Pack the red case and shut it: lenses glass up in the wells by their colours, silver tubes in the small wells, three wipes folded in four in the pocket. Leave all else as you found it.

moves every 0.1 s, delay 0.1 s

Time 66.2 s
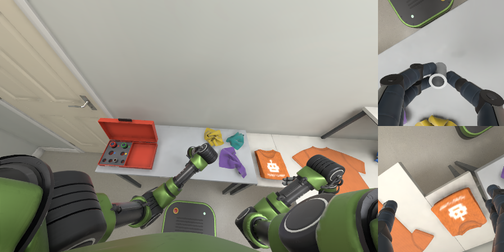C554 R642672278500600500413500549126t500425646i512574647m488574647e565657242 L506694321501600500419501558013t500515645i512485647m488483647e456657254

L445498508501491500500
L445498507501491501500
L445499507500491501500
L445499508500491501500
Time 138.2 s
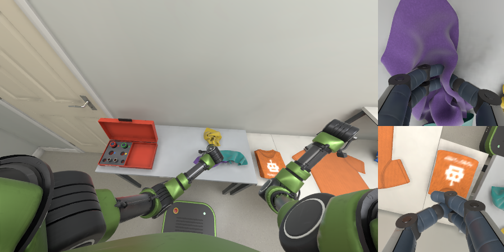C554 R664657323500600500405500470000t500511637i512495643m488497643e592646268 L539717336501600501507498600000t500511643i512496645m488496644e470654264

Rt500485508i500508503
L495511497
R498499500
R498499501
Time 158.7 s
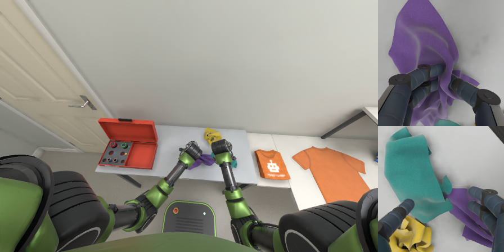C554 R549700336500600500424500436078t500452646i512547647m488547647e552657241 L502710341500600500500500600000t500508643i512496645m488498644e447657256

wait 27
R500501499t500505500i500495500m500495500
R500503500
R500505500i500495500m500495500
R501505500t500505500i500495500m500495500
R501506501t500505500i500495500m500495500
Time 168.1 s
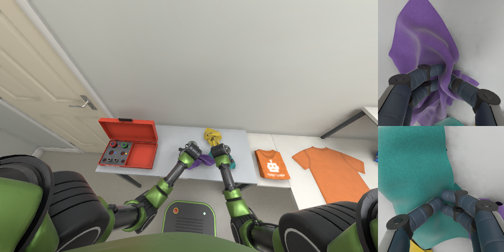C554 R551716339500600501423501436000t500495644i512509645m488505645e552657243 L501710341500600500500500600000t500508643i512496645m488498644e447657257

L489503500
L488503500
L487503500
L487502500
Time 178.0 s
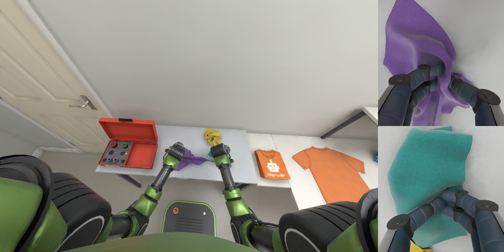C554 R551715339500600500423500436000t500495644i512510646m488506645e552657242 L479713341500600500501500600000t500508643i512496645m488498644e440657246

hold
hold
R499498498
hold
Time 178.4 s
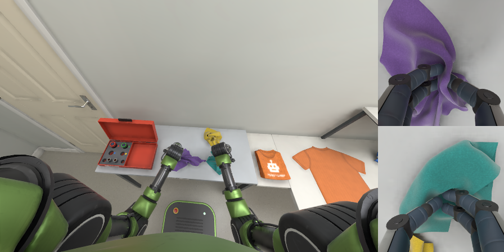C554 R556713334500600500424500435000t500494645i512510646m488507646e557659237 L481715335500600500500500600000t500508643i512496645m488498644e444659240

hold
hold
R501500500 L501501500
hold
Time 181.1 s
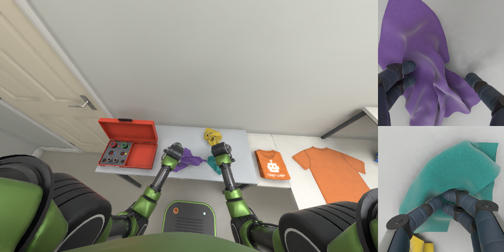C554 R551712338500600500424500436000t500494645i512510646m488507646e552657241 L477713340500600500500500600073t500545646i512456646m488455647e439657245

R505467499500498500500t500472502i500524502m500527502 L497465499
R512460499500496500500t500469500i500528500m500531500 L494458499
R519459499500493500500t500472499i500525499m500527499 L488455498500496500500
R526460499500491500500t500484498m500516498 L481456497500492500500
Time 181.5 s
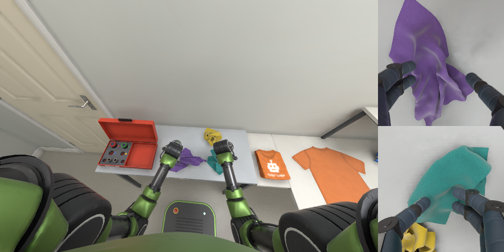C554 R554700338500600500426500433050t500466647i512534648m488533648e552657241 L476701340500600500500500600073t500545646i512456646m488455647e439657245

R529462499500489500500i500507499 L475459497500490500500
R529463498500489500500 L472462496500489500500
R525469498500491500500m500501500 L475469497499491501500
R519477498500493499500 L480476497499493501500
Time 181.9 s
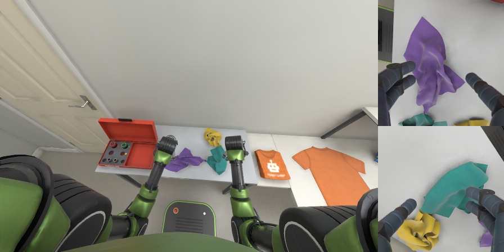C554 R564686338500600500435500424072t500455645i512544647m488544647e552657242 L467686339501600500488500599073t500545646i512456646m488455647e440657244

R511487499 L489486498
L495494498500498500500
R501498500500499500500
hold
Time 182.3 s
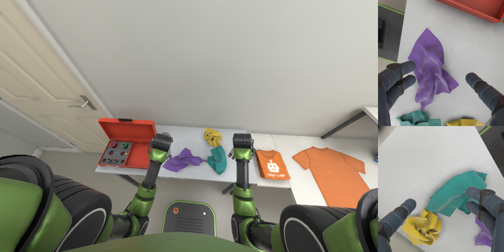C554 R568682337501600500438500421073t500454645i512544647m488545647e552657243 L463682339501600500483500599073t500545646i512456646m488455647e440657245

R500499499
R499499499t500505500i500496500m500496500 Lt500496500i500504500m500504500
R493501500500499500500t500512500i500488500m500488500 L498500499500499500500t500488500i500512500m500512500
R485502502500497500500t500512500i500488500m500488500 L496501498500498500500t500488500i500512500m500512500
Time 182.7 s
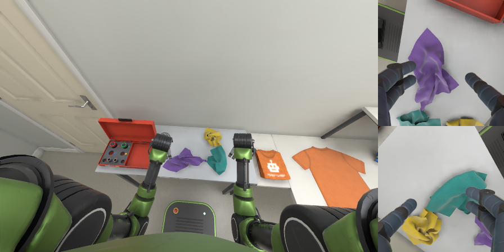C554 R568682338500600500439500421068t500457645i512542647m488543647e552657243 L463682338501600500483500599069t500543646i512458646m488457647e440657245

R475504504500495500500t500512500i500488500m500488500 L494502496500497500500t500488500i500512500m500512500
R467505506500493500500t500512500i500488500m500488500 L493502494500496500500t500488500i500512500m500512500
R459506507500492500500t500503500i500497500m500497500 L491503494500495500500t500497500i500502500m500502500
R454507508500491500500t500513497i500490498m500490498 L490503493500494500500t500487496i500510498m500510498
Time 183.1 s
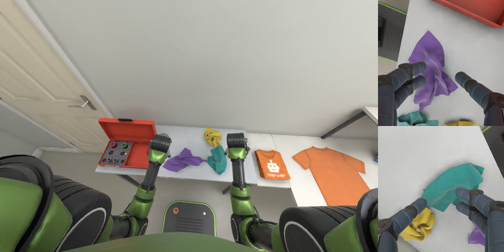C554 R557684340501600500445500416037t500473645i512527647m488527647e552657244 L461683337501600500478500598037t500527646i512473647m488473647e439657243

R452508508500490501500t500502500i500498500m500498500 L489504493500494500500t500496500i500505500m500505500
R451508508500490501500t500511497i500491498m500490498 L489504493500494501500t500489497i500508498m500509498
R451508509500490501500t500498502i500499501m500499501 L490504493500494500500t500502502i500501501m500501501
R451508509500490500500t500506499i500495499m500495499 L490503493500494500500t500503501i500499501
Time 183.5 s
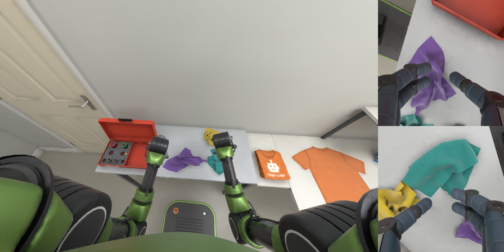C554 R539687343501600500456500410023t500480644i512520646m488520646e551657248 L457684335500600500471501596023t500519644i512479645m488479645e439657240

R452508509500490501500t500496502i500502501m500502501 L489503492500494500500
R452507508500490501500 L489503493500494500500
R452507508501490501500 L489504493500494500500
R451508508501490501500 L490504493500494500500
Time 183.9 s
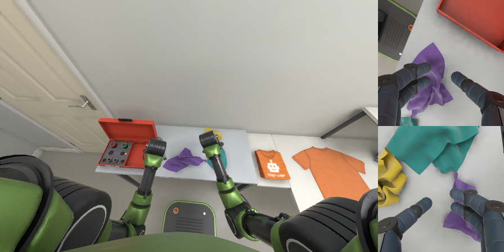C554 R524689346501600499466500406027t500478645i512522646m488522646e548657252 L453685333501600500465501594029t500524645i512478647m488478647e439656237

R451508509500489501500 L490504492500494501500
R452508509500490501500 L490503492500494501500
R453512509500490500500 L490504493500494500500
R456517508500490500500 L490504493500494500500
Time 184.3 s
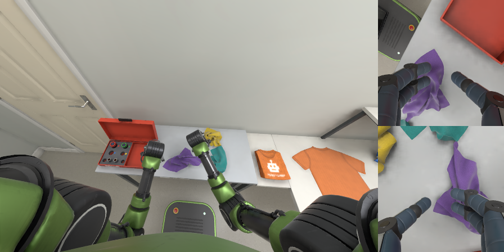C554 R504693350501600499480500402028t500477646i512522646m488522647e542655259 L449687330500600499457501590029t500524645i512478647m488478647e438656234

R462526507500492501500 L490504493500494500500
R470533506501494501500 L490503493500494500500
R479537504 L491503493500495500500
R485534503501498501500 L492502494500496501500
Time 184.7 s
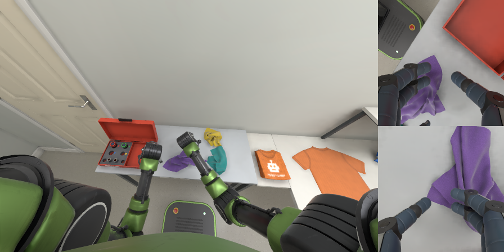C554 R492704353501600500488500401028t500477646i512522646m488522647e538653264 L446689328501600499450501587029t500524645i512478647m488478647e439655231

R491527502 L494502495500497501500
R494518501500499501500 L496501496500497500500
R497509500
hold
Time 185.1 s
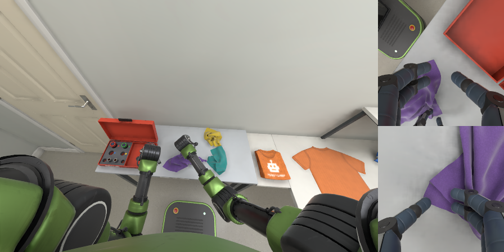C554 R489712354500600499489499401028t500477646i512522646m488522647e536653265 L444689327501600499447501585029t500524645i512478647m488478647e439655230

R500501499
hold
hold
R501499499
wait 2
R501500499
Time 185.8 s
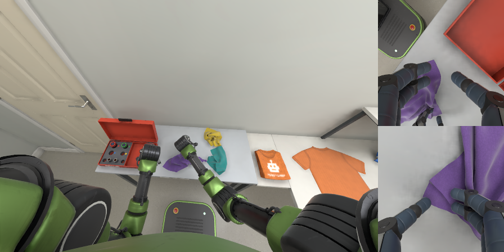C554 R489713354500600500490500401028t500477646i512522646m488522647e536653265 L444689327501600499447501585029t500524645i512478647m488478647e439655230

R500502499
R500503499
R500504500
R501504500
R501505499
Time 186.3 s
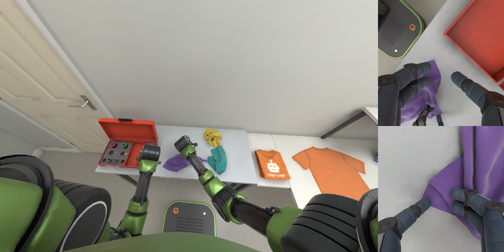C554 R489714354500600500490500401028t500477646i512522646m488522647e536653265 L444689327501600499447501585029t500524645i512478647m488478647e439655230

R501505499
R500505499
R500505499
R501499499
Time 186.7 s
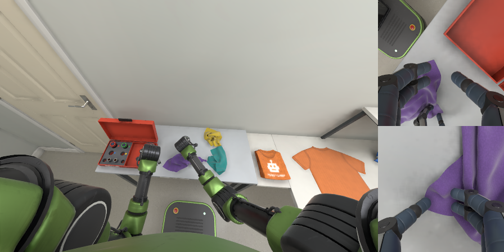C554 R489715354500600500490500401028t500477646i512522646m488522646e536653265 L444689327501600499447501585029t500524645i512478647m488478647e439655230

hold
hold
hold
Rm500501501
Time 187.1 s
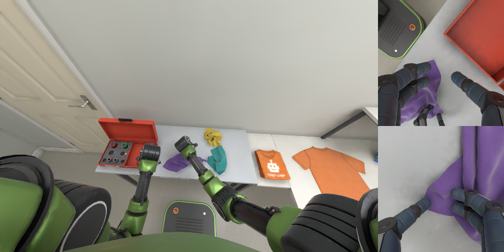C554 R489715354500600499490499401028t500477646i512522646m488522646e536653265 L444689327501600499447501585029t500524645i512478647m488478647e439655230

hold
Rt500506500i500495500m500495500
R500501499
Rt500506500m500494500
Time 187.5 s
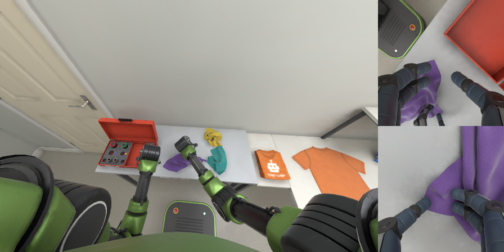C554 R489715354500600500490500401024t500479646i512520646m488520647e536653265 L444689327501600499447501585029t500524645i512478647m488478647e439655230

R500502499t500506500i500495500m500495500
Rt500506500i500495500m500495500
R501501499t500506500m500495500
Rt500506500i500495500m500496500
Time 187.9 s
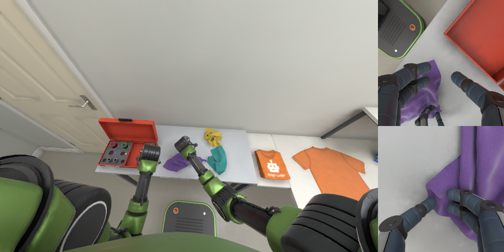C554 R489715354500600500490500401012t500485646i512515646m488515646e536653265 L444689327501600499447501585029t500524645i512478647m488478647e439655230

Rt500506499i500495500m500496500
Rt500506499i500495500m500496500
Rt500506500i500495500m500496500
Ri500495500m500496500
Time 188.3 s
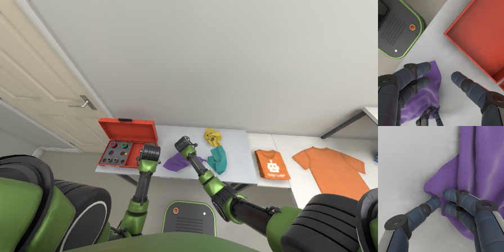C554 R489715354500600500490500401002t500491646i512511647m488510646e536653265 L444689327501600499447501585029t500524645i512478647m488478647e439655230

Rt500501499i500494499m500495500
Ri500498499m500495500
Rm500494500
Rm500494499
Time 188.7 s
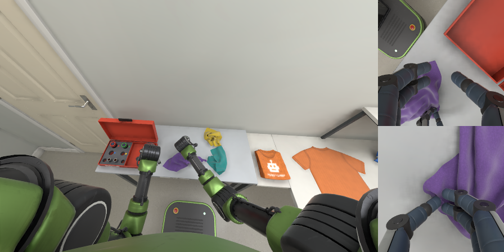C554 R489715354500600500490500401000t500491646i512510647m488506647e536653265 L444689327501600499447501585029t500524645i512478647m488478647e439655230

R501501499t500503499i500497499m500498499
Rt500513494i500490496m500492496
Rt500521488i500483492m500485492
Rt500524485i500481490m500481489
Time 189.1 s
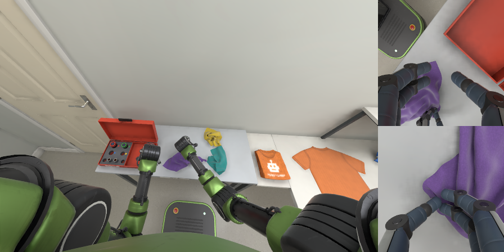C554 R489715354500600500490500401000t500493645i512507646m488504646e536653265 L444689327501600499447501585029t500524645i512478647m488478647e439655230

Rt500520487
Rt500518489
Ri500486493
hold
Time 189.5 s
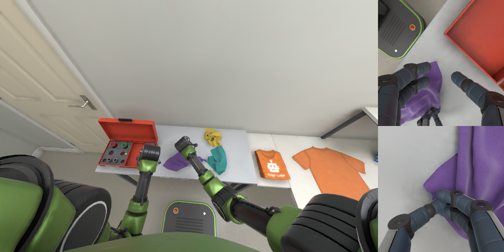C554 R489715354500600500490500401000t500499642i512502644m488501645e536653265 L444689327501600499447501585029t500524645i512478647m488478647e439655230

R500497499
R500491499
R502485499
R508480498500501500500m500484491
R516478497500503500500
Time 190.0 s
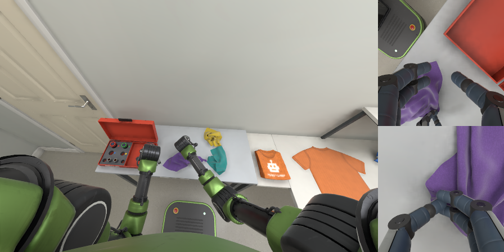C554 R489713354500600500490500401000t500499642i512502644m488501645e536653265 L444689327501600499447501585029t500524645i512478647m488478647e439655230

R523480496500505500500
R527483495500506500500
R529485495500506500500
R528487496500506499500
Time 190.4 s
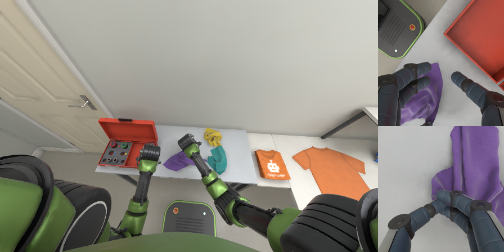C554 R498705352500600500484500401000t500499642i512502644m488501645e541654261 L444689327501600499447501585029t500524645i512478647m488478647e439655230

R523489496500505499500
R517492497
R509495497500502500500
hold
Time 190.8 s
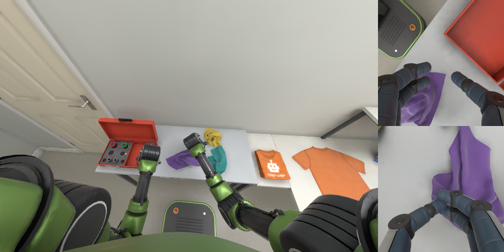C554 R505702352500600500479500402000t500499642i512502644m488501645e542655259 L444689327501600499447501585029t500524645i512478647m488478647e439655230

R501499499
hold
hold
L504503501500502500500
L509507502500503500500
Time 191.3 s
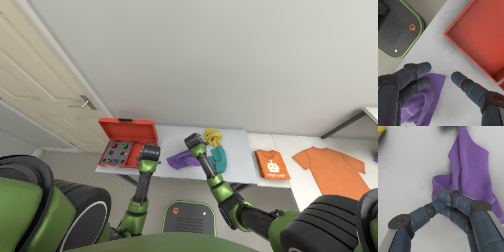C554 R506702351500600500478500403000t500499642i512502644m488501645e543655259 L444690327501600499448501585029t500524645i512478647m488478647e439655230

L515513505500506500500
L520518507500508500500
L524522509500509500500
L527525510501510500500
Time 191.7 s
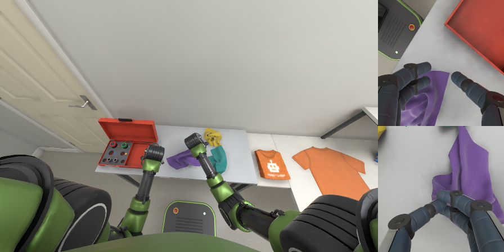C554 R506702351500600500478500403000t500499642i512502644m488501645e543655259 L449695329500600499454501589029t500524645i512478647m488478647e438655231

L527527510501511500500
L526528509501511499500
L520527506500508499500
L513526503
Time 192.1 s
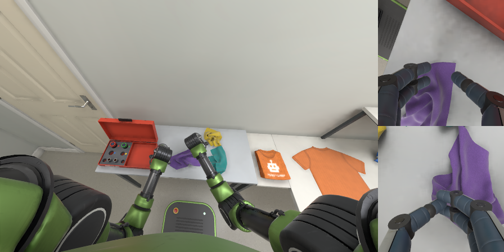C554 R506702351500600500478500403000t500499642i512502644m488501645e543655259 L459706333500600499467501594029t500524645i512478647m488478647e437656236

L507521501
L504515500
L502508499
hold
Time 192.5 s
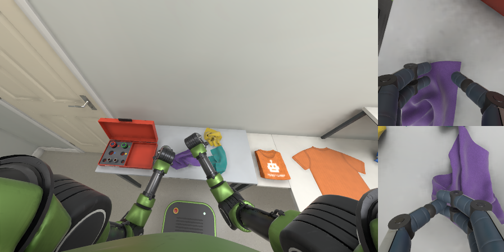C554 R506702351500600500478500403000t500499642i512502644m488501645e543655259 L461712334501600499468501595029t500524645i512478647m488478647e437656236

hold
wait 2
L500500499
L500501499
L500503499
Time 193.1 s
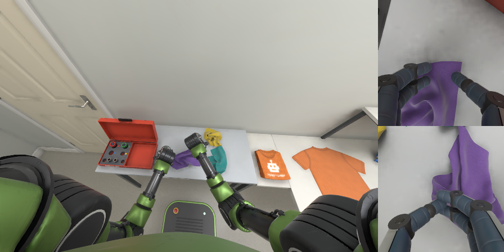C554 R506702351500600500478500403000t500499642i512502644m488501645e543655259 L461713334501600499468501595029t500524645i512478647m488478647e437656236

L500504499
L501505499
L501505499
L501505499
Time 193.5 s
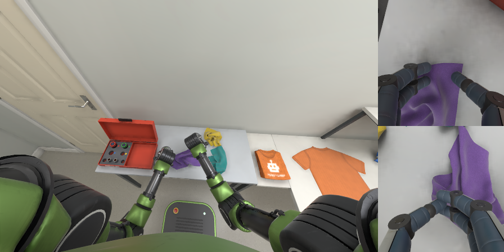C554 R506702351500600500478500403000t500499642i512502644m488501645e543655259 L461714334501600499468501595029t500524645i512478647m488478647e437656236

L500505499
L500505499
L500505499
L500499499
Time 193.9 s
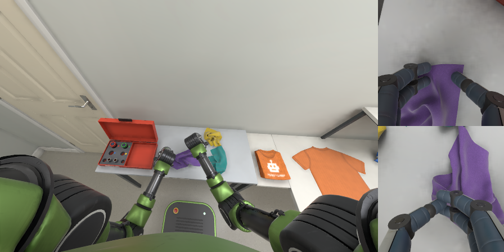C554 R506702351500600500478500403000t500499642i512502644m488501645e543655259 L461716334501600499468501595029t500523645i512478647m488478646e437656236

hold
hold
hold
hold
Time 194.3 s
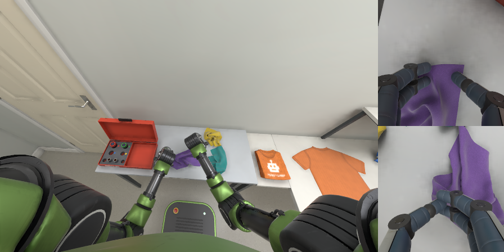C554 R506702351500600500478500403000t500499642i512502644m488501645e543655259 L461715334501600499468501595029t500524645i512477647m488478647e437656236

hold
Lt500496500i500505500m500505500
L500501499
Lt500496500i500505500m500505500
Lt500496500i500505500m500505500
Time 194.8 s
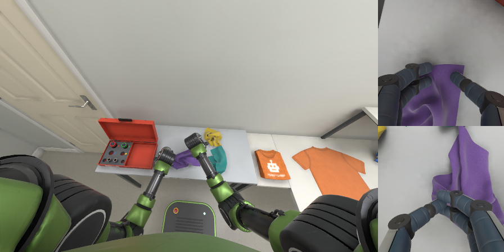C554 R506702351500600500478500403000t500499642i512502644m488501645e543655259 L461716334501600499468501595022t500521645i512481647m488481647e437656236

L500501499t500496500i500505500m500505500
Lt500496500i500505500m500505500
Lt500496500i500505500m500505500
Lt500496500i500505500m500505500
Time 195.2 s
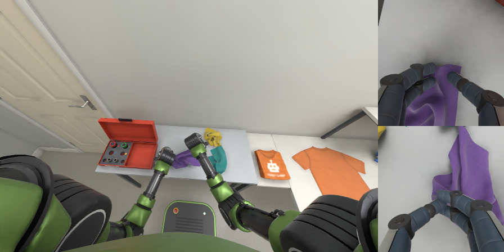C554 R506702351500600500478500403000t500499642i512502644m488501645e543655259 L461716334501600499468501595012t500516645i512487647m488487646e437656236

Lt500496500i500505500m500505500
Lt500496500i500505500m500505500
Lt500496500i500505500m500505500
Lt500495500i500506500m500505500
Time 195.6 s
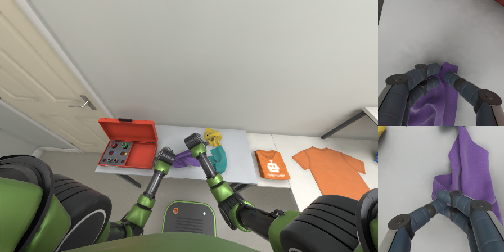C554 R506702351500600500478500403000t500499642i512502644m488501645e543655259 L461716334501600499468501595002t500512645i512492647m488493646e437656236

Lt500495500i500506500m500505500
Lt500495500i500506500m500505500
Lt500494500m500505500
Lt500494498i500506498m500505498
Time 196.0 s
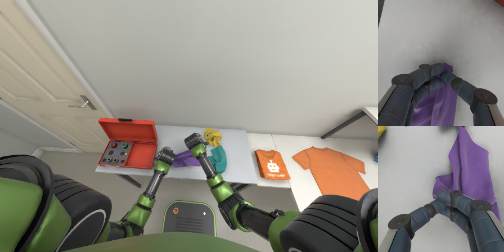C554 R506702351500600500478500403000t500499642i512502644m488501645e543655259 L461715334501600499468501595000t500509646i512496648m488496648e437656236

Lt500487494i500512495m500511495
Lt500482490i500516492m500515492
Lt500482491i500516492m500515493
hold
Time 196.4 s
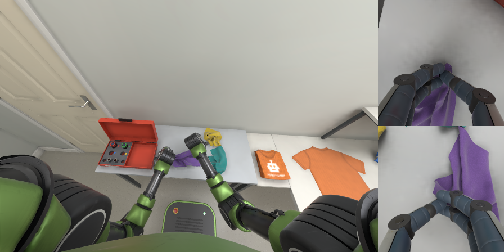C554 R506702351500600500478500403000t500499642i512502644m488501645e543655259 L461715334501600499468501595000t500507646i512497648m488497647e437656237

hold
hold
R501496499 L501497499
R502492499 L501491500
R503486500 L501482501
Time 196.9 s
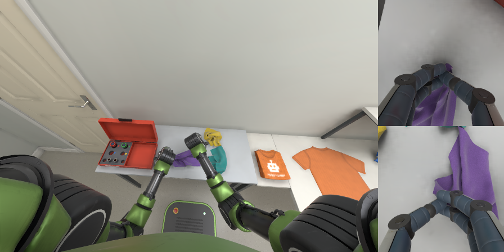C554 R506701351500600500478500403000t500499642i512502644m488501645e543655259 L461714334501600499468501595000t500506645i512499647m488498647e437656237

R504482500 L501474503
R505479501 L502469506
R507478502 L504467510
R509477504 L506467514500502500500
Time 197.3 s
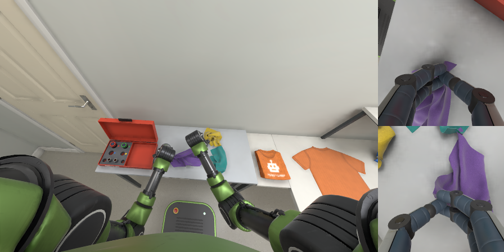C554 R508694352500600500478500403000t500499642i512502644m488501645e543655259 L462704336501600499468501595000t500506645i512499647m488498647e438656239

R510477505 L507468518500503500500
R511478505 L507469521500503500500
R511478505 L507470522500503500500
R511478506 L508471522500503500500
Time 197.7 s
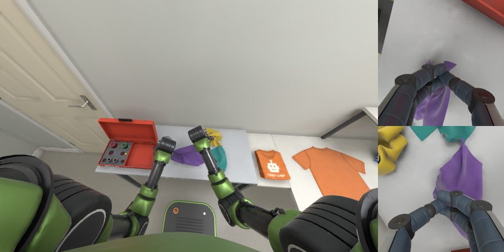C554 R511687354500600500478500403000t500499642i512502644m488501645e543655261 L464695342501600499471501596000t500506645i512499647m488498647e440657245

R511477506 L508471521500503500500
R511477507 L508471521500503500500
R510478506 L507471522500503500500
R510478507 L507471522500503500500
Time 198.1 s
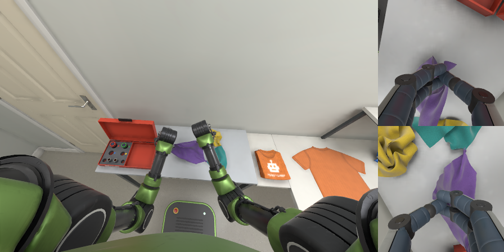C554 R519681352500600500478500402000t500499642i512502644m488501645e547656260 L471686346501600499474501597000t500506645i512499647m488498647e449659250

R510478507 L507471522
R509477507 L506470521500502500500
R508477507 L506470520500502500500
R507479506 L505473518
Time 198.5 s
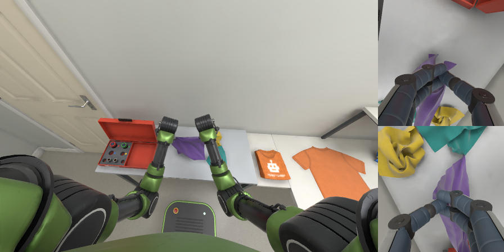C554 R522673355500600500478500402000t500499642i512502644m488501645e547654264 L473676354501600499477501597000t500506645i512499647m488498647e452657262

R506482505 L505477516500502500500
R504486504 L503482512
R503490502 L502487508501501500500
R501494501 L501492504
